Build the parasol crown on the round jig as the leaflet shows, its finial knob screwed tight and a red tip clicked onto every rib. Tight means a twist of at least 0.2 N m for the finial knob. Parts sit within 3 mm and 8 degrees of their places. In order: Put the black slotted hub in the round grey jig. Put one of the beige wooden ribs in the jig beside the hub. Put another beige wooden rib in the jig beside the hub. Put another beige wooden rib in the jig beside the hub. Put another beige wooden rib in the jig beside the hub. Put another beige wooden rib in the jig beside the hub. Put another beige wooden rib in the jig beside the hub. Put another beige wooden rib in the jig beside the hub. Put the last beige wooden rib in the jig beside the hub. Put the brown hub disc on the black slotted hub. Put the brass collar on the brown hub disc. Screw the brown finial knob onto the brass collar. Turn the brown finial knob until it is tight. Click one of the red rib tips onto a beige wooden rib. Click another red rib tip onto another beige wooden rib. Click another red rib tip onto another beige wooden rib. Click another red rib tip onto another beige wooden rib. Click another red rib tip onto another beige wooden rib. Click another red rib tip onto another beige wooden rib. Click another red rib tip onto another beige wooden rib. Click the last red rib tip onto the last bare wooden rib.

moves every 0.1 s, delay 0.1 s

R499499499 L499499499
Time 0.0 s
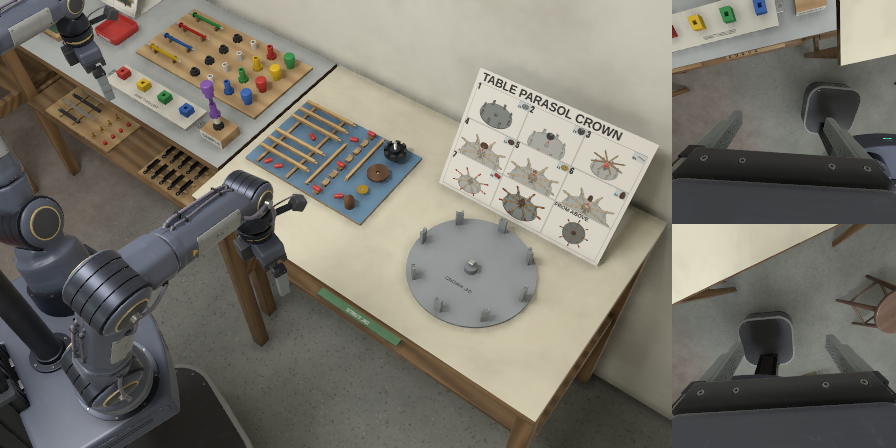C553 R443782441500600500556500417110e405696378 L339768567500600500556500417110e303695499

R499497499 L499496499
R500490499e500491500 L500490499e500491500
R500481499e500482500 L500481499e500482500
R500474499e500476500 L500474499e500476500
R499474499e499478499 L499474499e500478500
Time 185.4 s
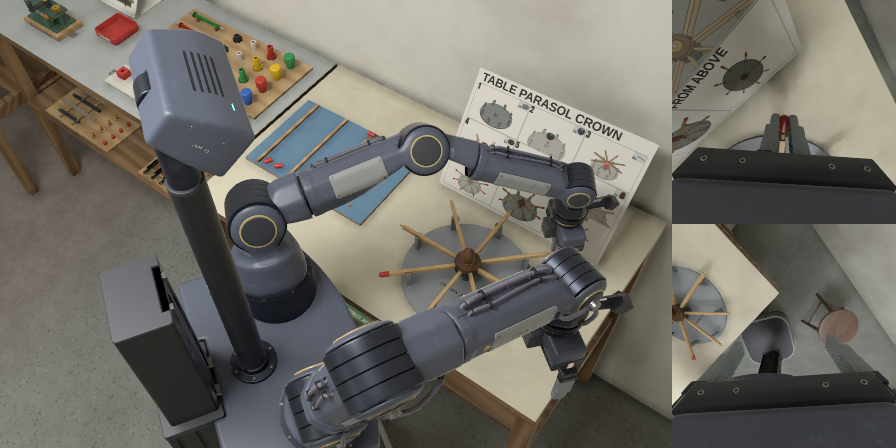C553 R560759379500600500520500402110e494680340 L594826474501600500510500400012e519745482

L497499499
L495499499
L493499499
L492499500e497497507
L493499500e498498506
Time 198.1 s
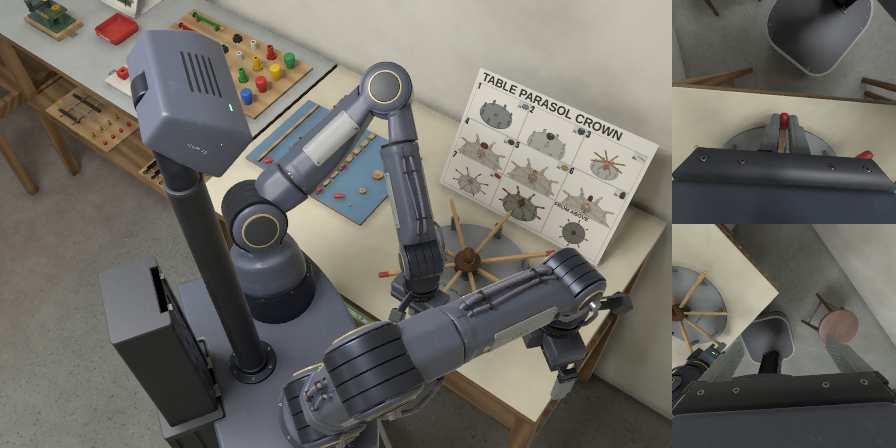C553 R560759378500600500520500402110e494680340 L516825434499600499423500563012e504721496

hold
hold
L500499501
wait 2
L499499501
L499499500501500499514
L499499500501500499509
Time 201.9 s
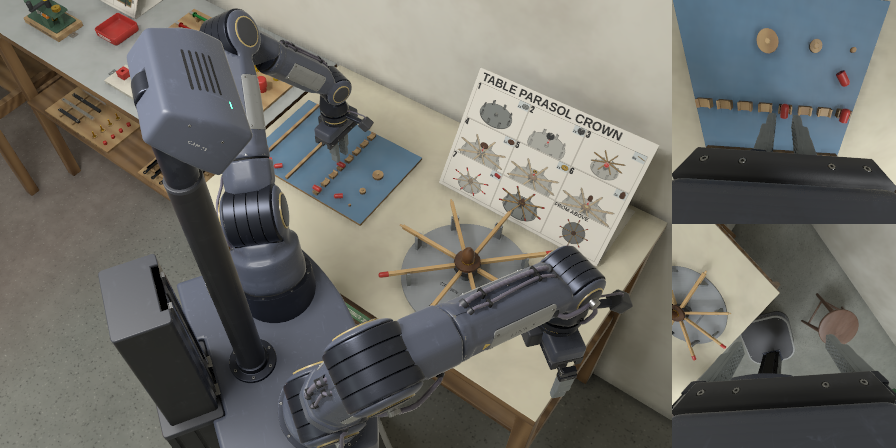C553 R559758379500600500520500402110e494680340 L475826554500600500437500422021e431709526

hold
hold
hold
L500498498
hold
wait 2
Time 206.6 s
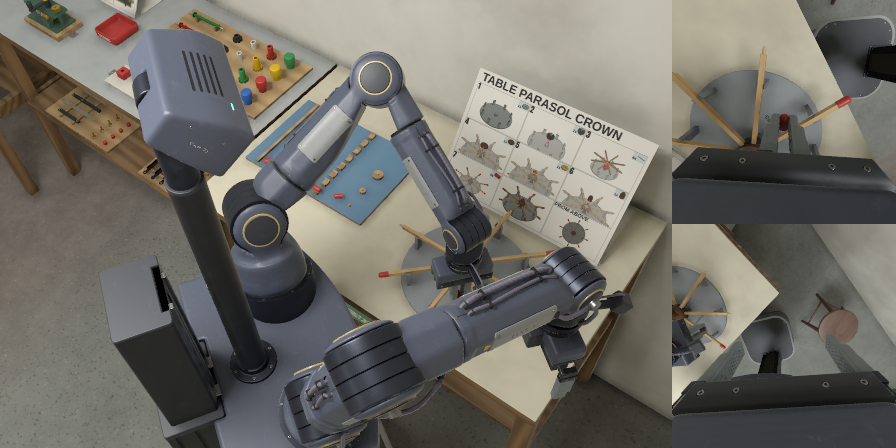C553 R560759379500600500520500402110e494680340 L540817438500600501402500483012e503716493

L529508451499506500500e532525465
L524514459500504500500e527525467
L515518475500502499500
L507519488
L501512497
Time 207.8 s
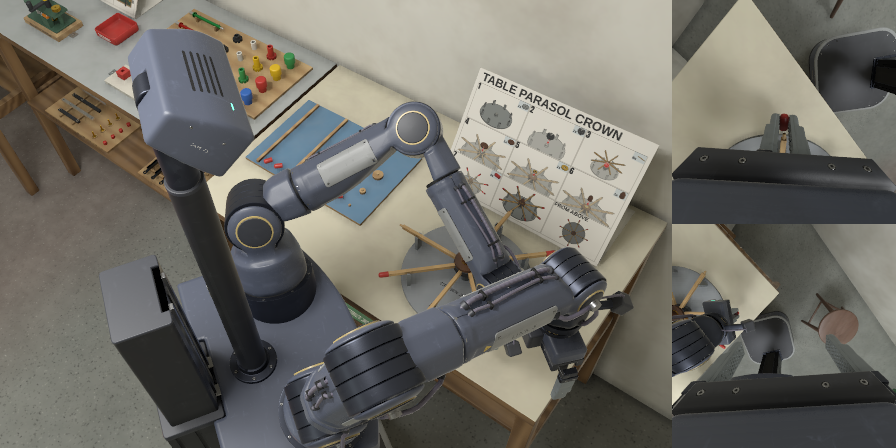C553 R560759379500600500520500402110e494680340 L550826419500600500401500489012e515728478

hold
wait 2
L498499501
L497499502500501500500
L497499504
L498499506
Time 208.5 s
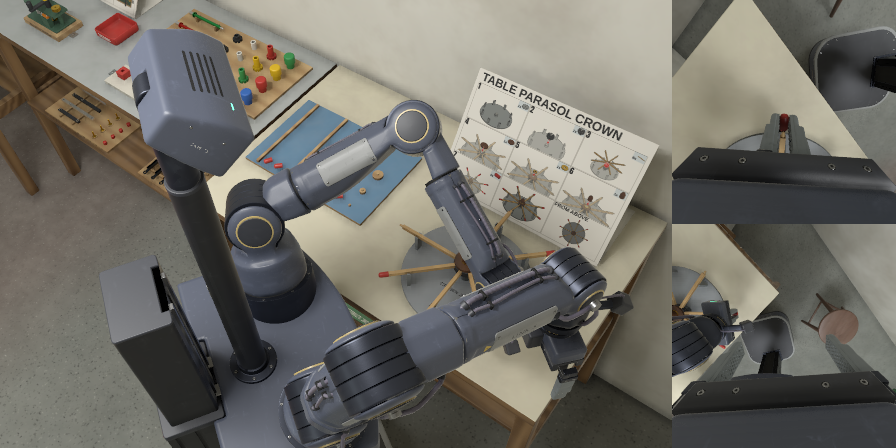C553 R560759379500600500520500402110e494680340 L549825420500600500400500490012e515728479

L498500507
L498500506
L498500507
L498499508
L498499509
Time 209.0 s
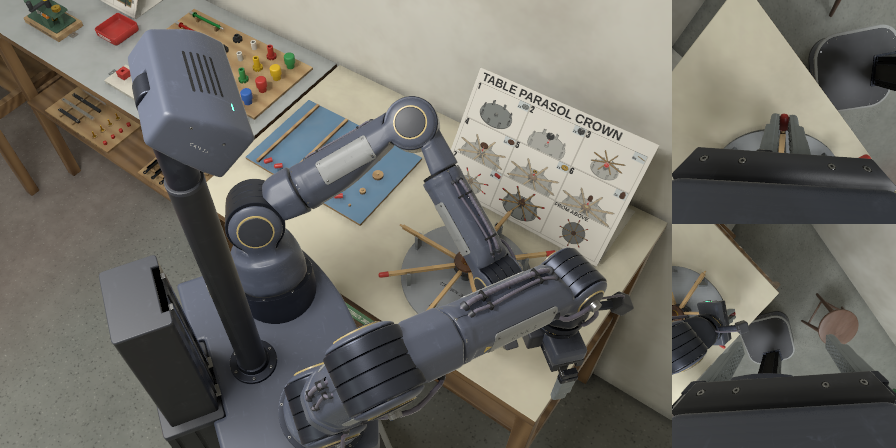C553 R560759378500600500520500402110e494680340 L549825423500600499400500490012e514727481

L498499510
L498500508
hold
hold
L499500503
L499500500502499500514
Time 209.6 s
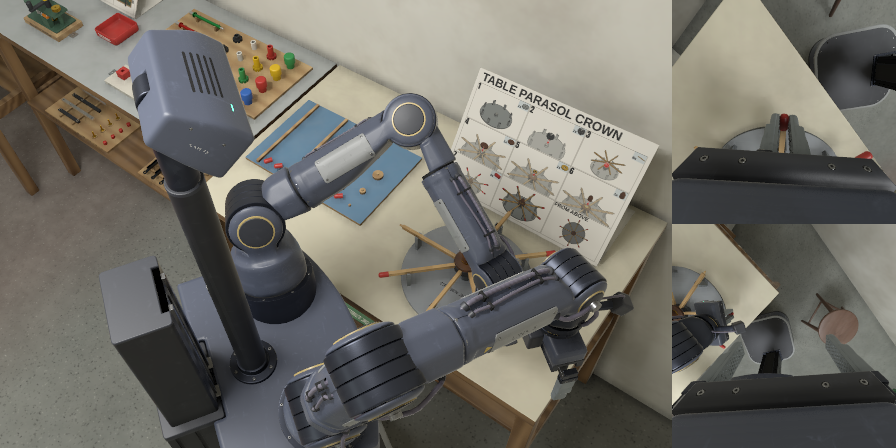C553 R560759378500600500520500402110e494680340 L549825424500600499400500490012e513727482

L499500500501500500509
L499499500501500500500
L499499500
L498498500
L495489505
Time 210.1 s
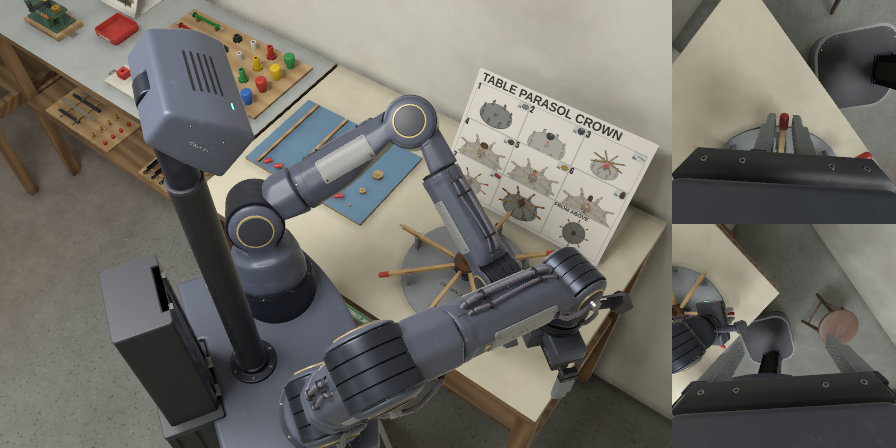C553 R560759379500600500520500402110e494680340 L549825423500600500401500490021e514727481

L490480511
L477480526500497500500
L465487540500495500500e471479536
L458494549500493500500
L455497551499491500500
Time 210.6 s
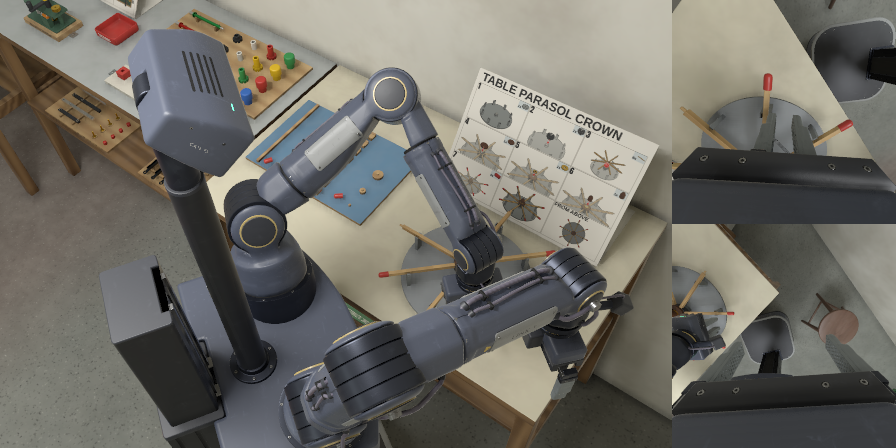C553 R560759379500600500520500402110e494680340 L537818439500600500401500484021e502716494

L454498552500489500500
L454499552500488501500
L455500552500488501500e452482528
L455500551500487501500e450484525
L455500551500487500500
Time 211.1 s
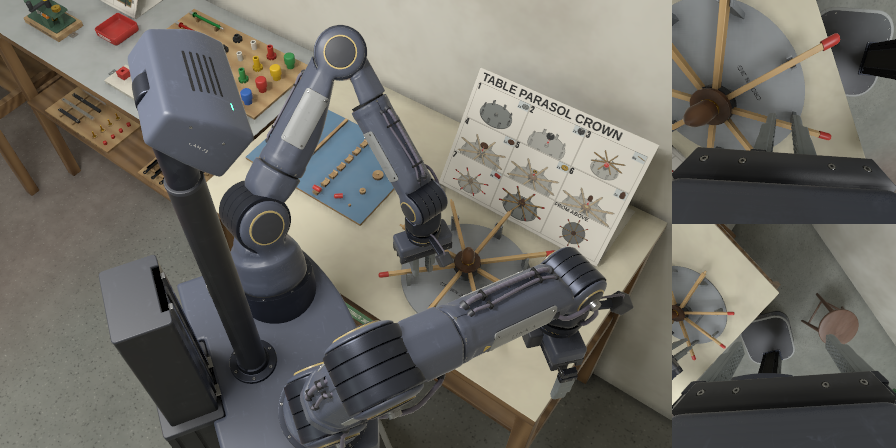C553 R560759379500600500520500402110e494680340 L515818466500600500407500463021e478705510

L455500552500486500500
L454499552501486500500
L456499550501486501500
L455499551500486501500
L455500551500487500500
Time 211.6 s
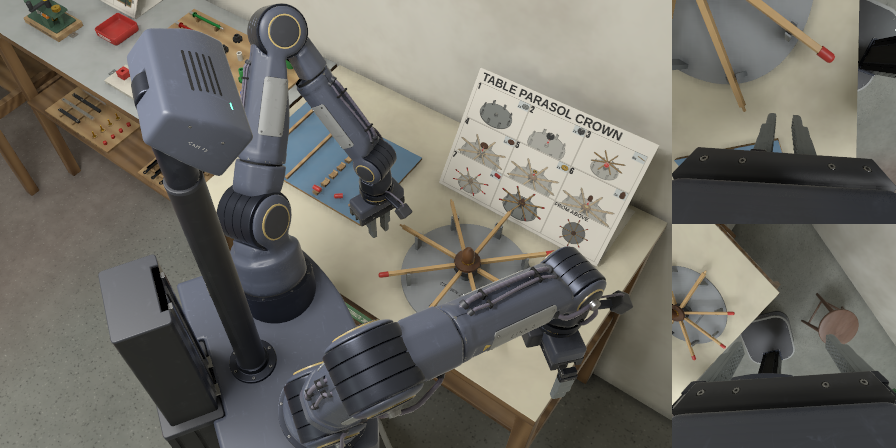C553 R559759379500600500520500402110e494680340 L493818494500600500419500441021e451696513

L455500551500488500500
L456500551501489500500e463493492
L456500551501489500500
L456502550500490501500
L458506548500492501500
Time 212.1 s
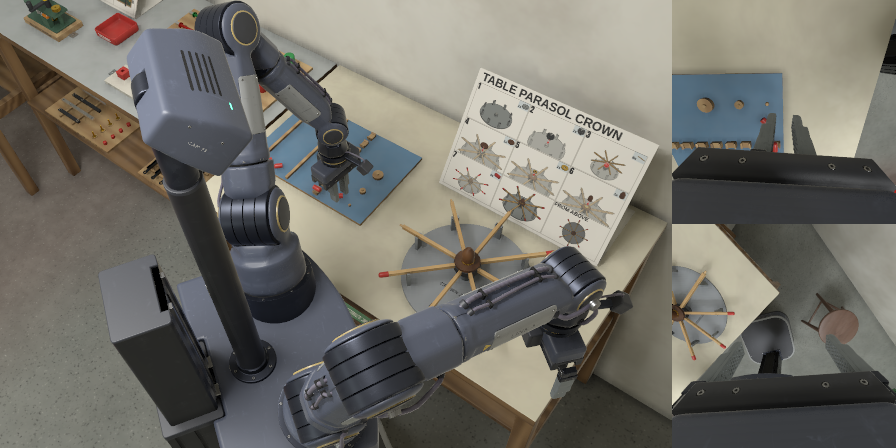C553 R559758379500600500520500402110e494680340 L471818522500600500433500426021e432693510

L464512541501494500500
L474517528501496500500
L485518515
L494512506
hold
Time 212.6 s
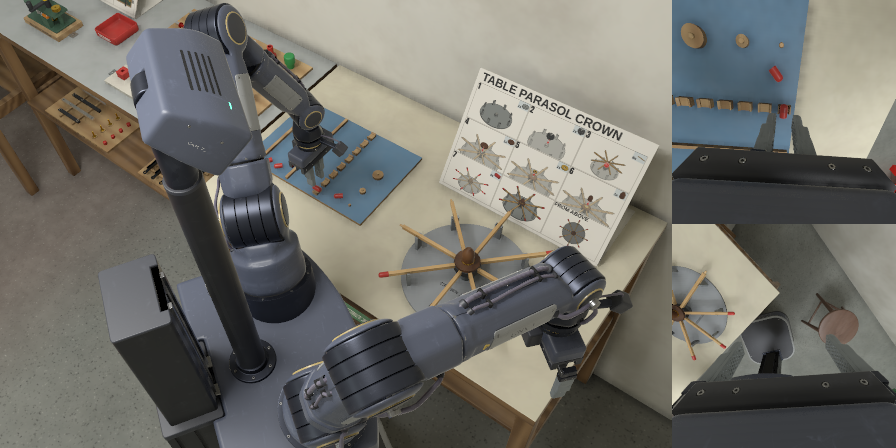C553 R559759379500600500520500402110e494680340 L460826535500600500437500422021e428698516

hold
hold
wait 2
L500499498
hold
hold
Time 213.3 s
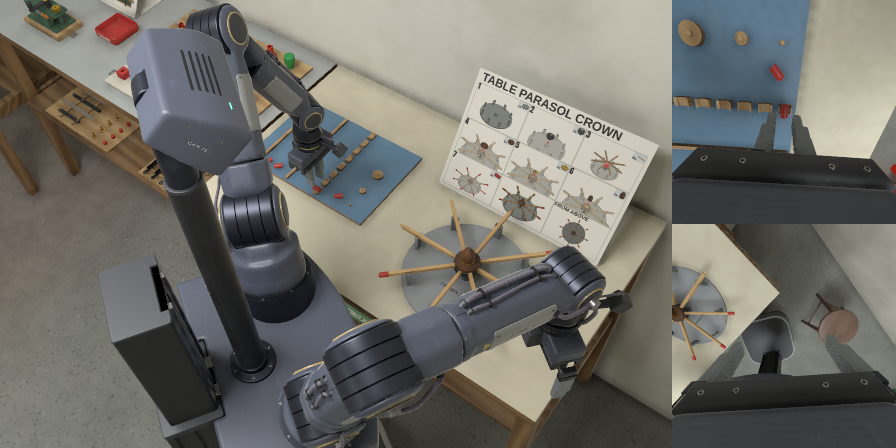C553 R559759379500600500520500402110e494680340 L460826535500600500437500422021e428698516

hold
L499509499
L500518499500499500500
L500519499
L500514499
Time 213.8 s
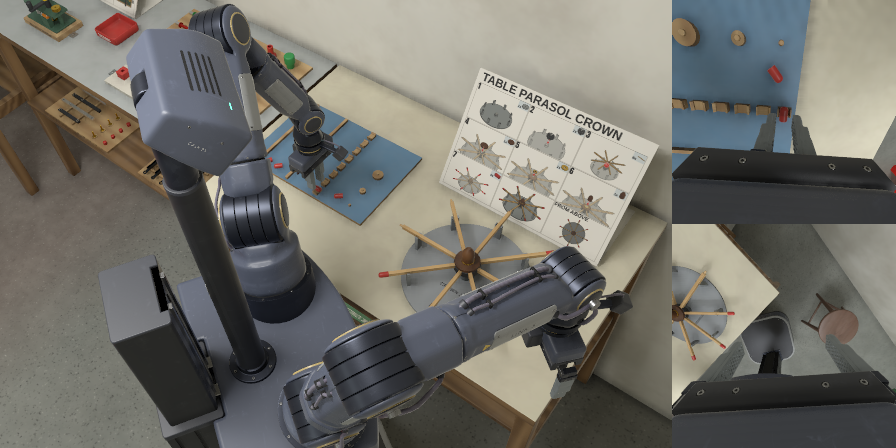C553 R559759379500600500520500402110e494680340 L460831535500600500438500422021e430702520

L499507499
hold
hold
L499499499500500500479
hold
hold
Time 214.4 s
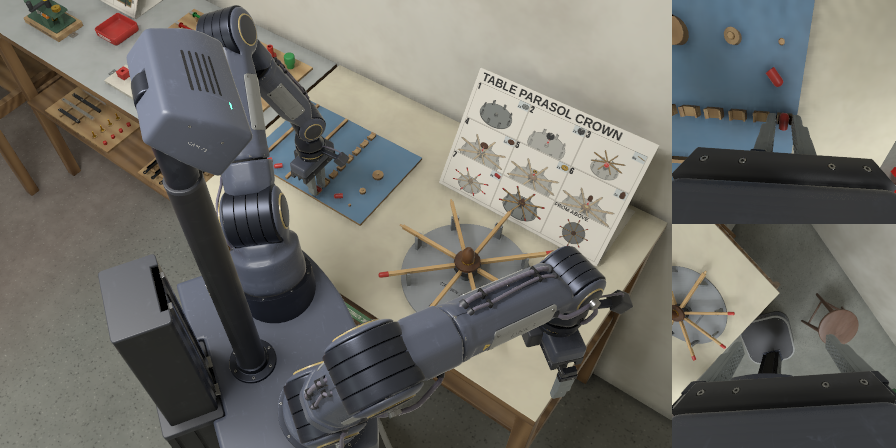C553 R559759379500600500520500402110e494680340 L460834535500600500438500422021e431703521

hold
hold
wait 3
L500486499
L501472499
L506457494
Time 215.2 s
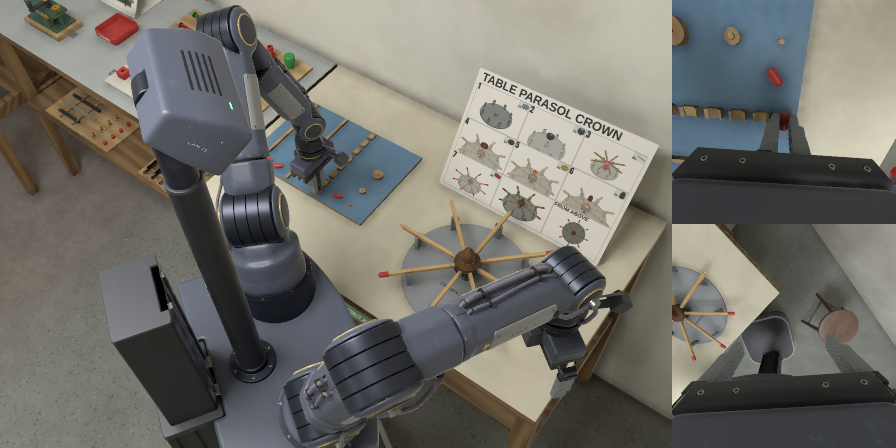C553 R560759379500600500520500402110e494680340 L460830535500600500438500422012e429700518

L514449488
L526452479
L537461471
L546475465e509492490
L551486462
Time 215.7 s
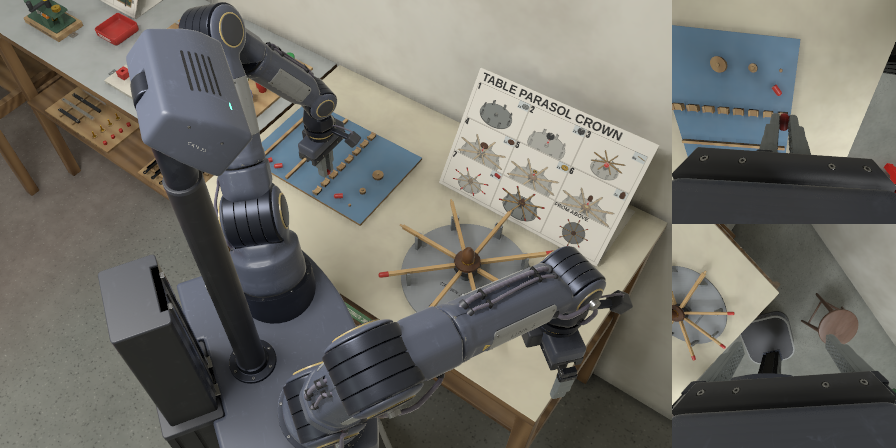C553 R559759379500600500520500402110e494680340 L472808525500600500438500422012e431687502

L552495461
L554498460
L553500461
L553500460
L552500460
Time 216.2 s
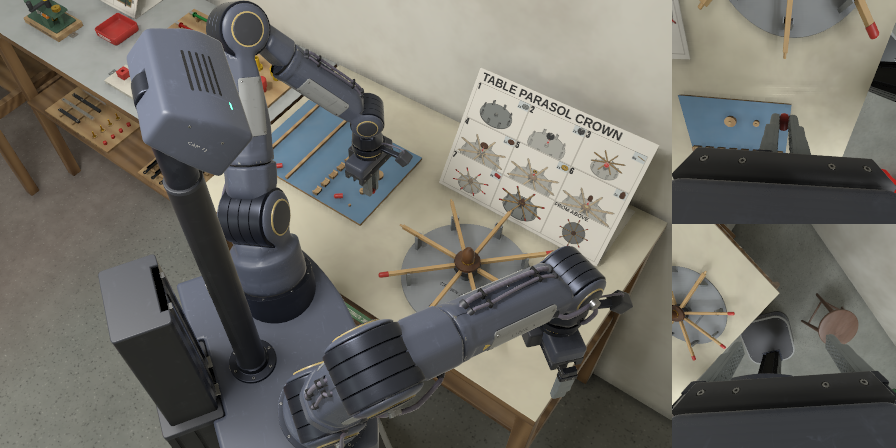C553 R560759379500600500520500402110e494680340 L499806504499600500438500422012e446693511

L551499461
L552499461e549519507
L552499461e551520502
L552500460e552520496
L552500460e552520489
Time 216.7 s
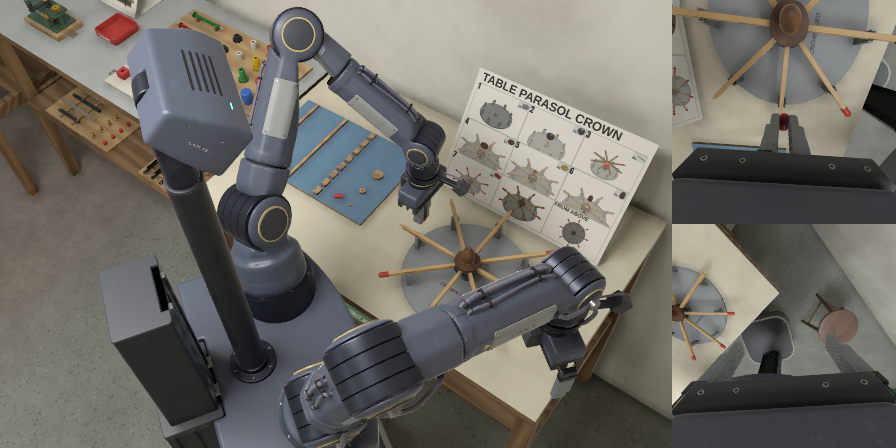C553 R559759379500600500520500402110e494680340 L526806483499600500438499422012e473703512

L551499462e549520484
L552499461e549521480
L552499461e548522476
L551500462e544522472
L552501461e543525467
